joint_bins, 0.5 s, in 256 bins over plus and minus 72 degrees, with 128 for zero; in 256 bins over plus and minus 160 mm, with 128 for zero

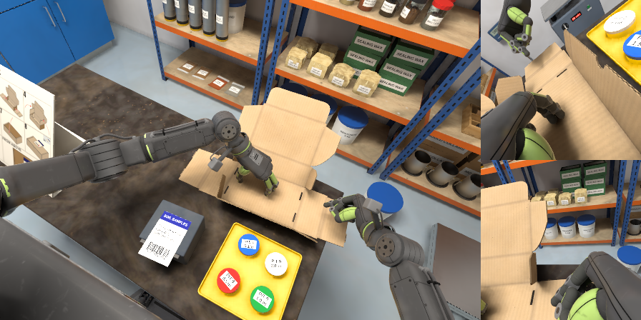R joints 31 67 -47 94 91 -29 36, 515 -293 68, 8 71 -70, 98 -19 -9, 0, tips 21 44 80, 17 47 124, 6 44 74, -10 40 66, -22 39 60. L joints 51 3 -53 65 66 -69 -45, 505 -82 17, 1 -1 -100, -7 100 -1, 73, tips 15 -3 124, 24 -91 125, 6 -91 125, -10 -40 66, -21 -39 60. Torso joints 423. Base. Camera 100 -181 702, 55 21 -81, 45 -89 7

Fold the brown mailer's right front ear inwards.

120 136 134 120 165 92 88 0 128 128 128 128 128 128 128 128 128 128 128 128 128 128 128 128 128 128 128 128 128 128 191 128 128 128 128 128 128 128 128 128 128 128 128 128 128 128 128 128 128 128
